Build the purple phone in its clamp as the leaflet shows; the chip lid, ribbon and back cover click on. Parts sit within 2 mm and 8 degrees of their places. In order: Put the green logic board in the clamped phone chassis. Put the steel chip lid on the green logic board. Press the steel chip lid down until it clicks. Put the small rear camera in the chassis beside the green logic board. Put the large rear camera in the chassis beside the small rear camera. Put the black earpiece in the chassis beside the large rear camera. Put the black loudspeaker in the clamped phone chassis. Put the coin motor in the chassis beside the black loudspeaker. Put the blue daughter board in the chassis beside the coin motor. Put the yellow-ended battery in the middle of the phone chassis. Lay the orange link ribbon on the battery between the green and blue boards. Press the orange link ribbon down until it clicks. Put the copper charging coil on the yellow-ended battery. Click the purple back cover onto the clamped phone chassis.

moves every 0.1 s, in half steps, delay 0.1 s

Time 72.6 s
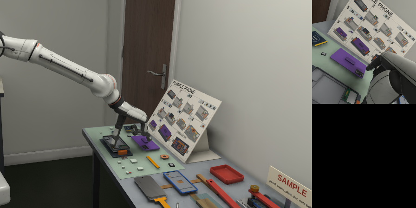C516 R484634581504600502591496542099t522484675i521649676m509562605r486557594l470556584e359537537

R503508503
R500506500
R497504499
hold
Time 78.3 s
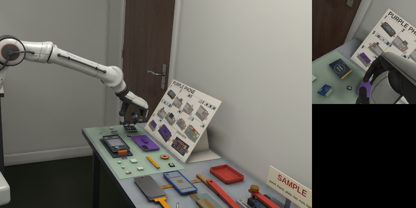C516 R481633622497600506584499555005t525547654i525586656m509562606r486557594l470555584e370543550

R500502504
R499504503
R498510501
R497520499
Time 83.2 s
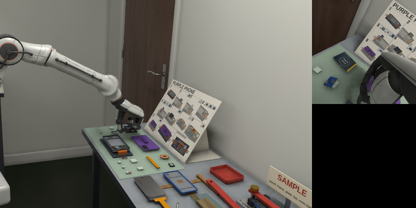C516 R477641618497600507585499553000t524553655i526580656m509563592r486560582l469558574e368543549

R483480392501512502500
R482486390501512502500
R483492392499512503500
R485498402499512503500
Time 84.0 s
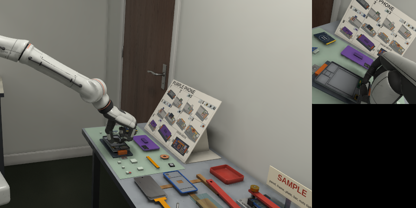C516 R471639579497599510592499538000t524553655i526580656m509563592r486560582l469558574e352535535

R496516480
R499510492
hold
hold
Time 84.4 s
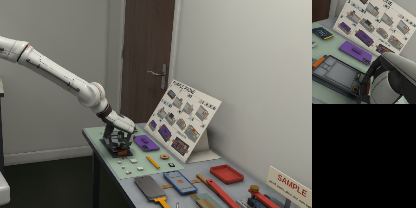C516 R471642575497600509593499537000t524553655i526580656m509563592r486560582l469558574e352535534

hold
hold
R497500497511496506500
R497502497520492511500
R498500496517494508500
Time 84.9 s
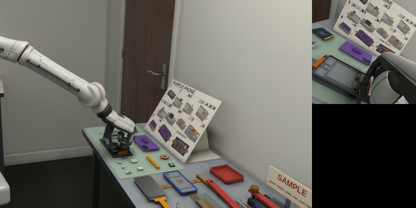C516 R470642575495599512592500538000t524553655i526580656m509563592r486560582l469558574e353536534

hold
hold
hold
hold
R503498501494504507500
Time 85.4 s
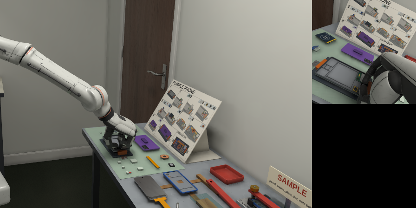C516 R470642575491598519591500541000t524553655i526580656m509563592r486560582l469558574e355536534

R505500502489506514500
R503500503489504509500
R500498500
hold
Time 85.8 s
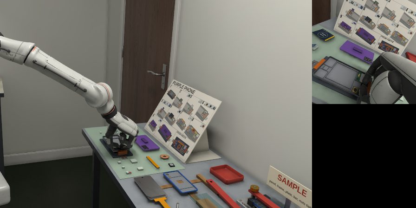C516 R471643576486598514592508538000t524553655i526580656m509563592r486560582l469558574e358537535

R499498498500500500500
hold
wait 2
Rt500502499i500498500
Rt500501500i500499500
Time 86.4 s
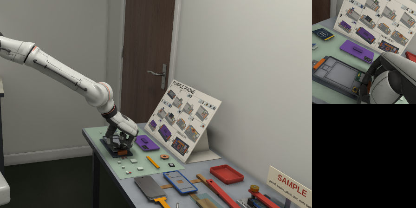C516 R470643575486598513592509537000t524553655i526580656m509563592r486560582l469558574e358537535

Rt500499500i500501500
Rt500498500i500502499
Rt500497500i500503500
Rt500496500i499504500m500500503r500499503l500499502
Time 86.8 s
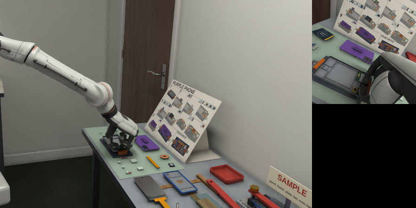C516 R470643575486598513592509537000t524552655i526581656m509563592r486560582l469558574e358537535

Rm500500508r500499505l501496504
Rm500500509l501498507
R498496501m500502505
R498490501m500500503r499500503l500500505
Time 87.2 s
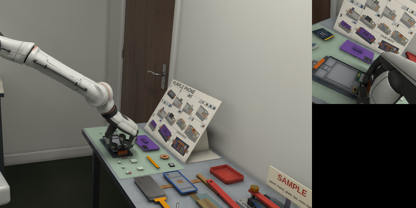C516 R470643575486598513592509537005t524548655i525585657m509563599r486559586l470555578e358537535

R501486493t500501500m499500503
R504486485r500500503l500500503
R506490480m500500502r500500503l501500502
R507494477m500499502r500500503
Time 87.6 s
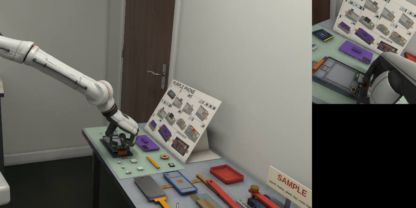C516 R471640574486598513592508537004t524548655i525586657m509563603r486559590l469555583e357537534

R506496480i500499500r500499502
Rm500499502r500499502
hold
Rm500500501r500499501
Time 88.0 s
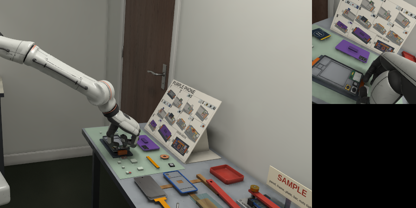C516 R472640570486598513592509537004t524549655i525586657m509562604r486558593l470555585e358537534

hold
hold
R499480498
R499462498
R497468499
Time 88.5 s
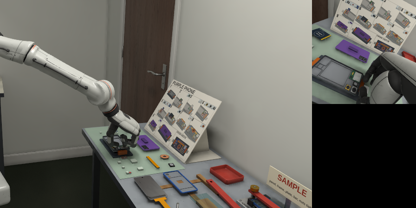C516 R472638570486598513592509537003t524549655i525585657m509561605r486557594l470555585e357537534

hold
hold
hold
Rt500497500i500502500
Rt500491500i499508500
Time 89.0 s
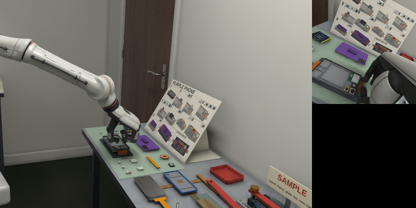C516 R472635570486598513592509537003t524549655i525585657m509561605r486557594l470555585e356536533

Rt499486502i498513500
Rt498484505i497516505
Rt496485513i497516515
Rt498486517i498515519
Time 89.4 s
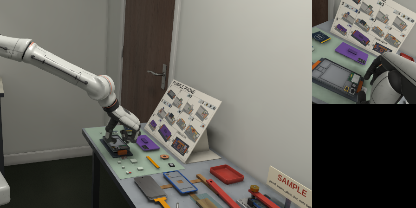C516 R472635570486598513592509537024t523535657i523599659m509562606r486557594l470555585e356536533

Rt501485514i500511512
Rt501485507i500515505
Rt500482503i500517502
R501498502t500481501i500519501
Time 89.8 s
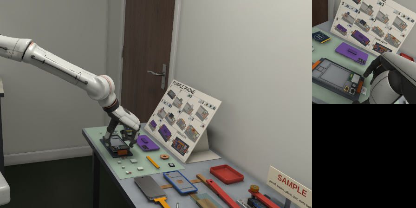C516 R472635570486598513592509537054t522514676i521619677m509562606r486557594l470555585e356536533

R512494512498498495500t501481500i500517500
R525490528495498489500t500482498i500516498
R540490541491496484500
R548496549489494481500
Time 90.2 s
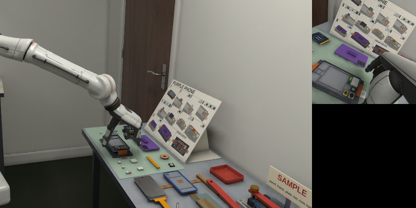C516 R475634573489599511592506538092t522489676i521644678m509562606r486557594l470555585e357537534

R548502549489494481500
R537506540492496482500
R525508528496498486500
R515510515499500492500
